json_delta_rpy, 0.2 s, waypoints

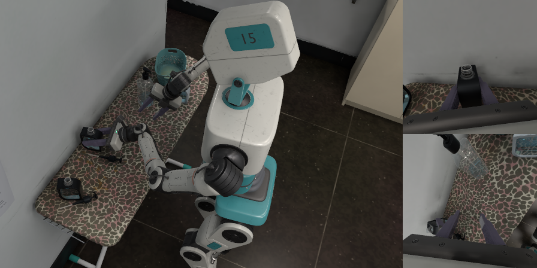R 434 -210 834, 51 3 -86, -85 -10 -51, 60. L 644 -46 767, 91 9 -41, 10 -99 0, 45. Base. Camera 48 920 2207, 8 -62 -78, -96 -25 10

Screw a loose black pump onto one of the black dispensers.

{"right": {"position": {"x": 10.2, "y": 34.1, "z": -8.5}, "rotation": {"roll": -8.4, "pitch": -3.9, "yaw": 13.8}}, "left": {"position": {"x": -7.1, "y": 11.9, "z": 30.0}, "rotation": {"roll": 0.0, "pitch": 0.0, "yaw": -1.5}, "grip": 0.30}}
